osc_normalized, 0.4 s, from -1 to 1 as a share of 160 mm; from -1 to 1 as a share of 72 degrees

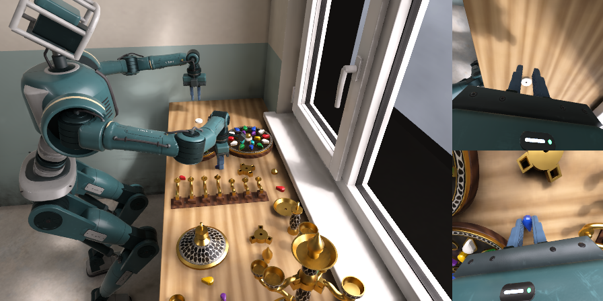R 511 -115 708, 0 -1 -100, -15 -99 1, 19. L 554 364 783, 1 -1 -100, 94 -35 1, 21. Base. Camera 158 -1090 1505, 30 76 -57, 93 -36 0

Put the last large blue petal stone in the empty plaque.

[-0.009, 0.022, 0.151, 0.000, 0.000, 0.028, 0.80, 0.000, 0.000, 0.000, 0.000, 0.000, 0.000, 0.62, 0.000, 0.000, 0.000]
